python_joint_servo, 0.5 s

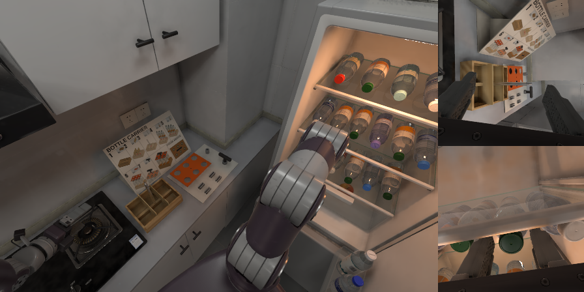R joints 76 31 48 69 -2 -53 1, 225 -808 1206, 27 -96 -8, 96 27 1, 50. L joints 21 39 38 87 -77 -60 -99, 540 168 1079, 60 -67 -43, -6 -58 82, 94. Torso joints 882. Base. Head -36 46. Camera 7 -50 1759, 56 -41 -72, -59 -81 0
right.servo_j([1.321, 0.538, 0.839, 1.206, -0.029, -0.931, 0.026])
right.gripper.move(0.050)
left.servo_j([0.362, 0.688, 0.665, 1.521, -1.340, -1.045, -1.721])
left.gripper.move(0.094)
torso.move(0.882)
base.move(0.000, 0.000, 0.000)
head.move(-0.629, 0.803)

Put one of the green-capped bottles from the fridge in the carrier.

right.servo_j([1.320, 0.536, 0.839, 1.208, -0.027, -0.929, 0.023])
right.gripper.move(0.021)
head.move(-0.627, 0.803)
